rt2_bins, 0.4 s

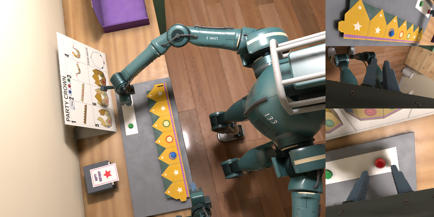R 607 -250 48, 0 0 -100, 0 -100 0, 46. L 404 215 155, 0 -65 -76, 0 -76 65, 14. Base. Camera 474 257 1379, -1 -30 -95, -98 20 -5

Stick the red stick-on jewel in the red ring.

0 135 126 117 128 128 128 148 128 128 128 128 128 128 224 128 128 128
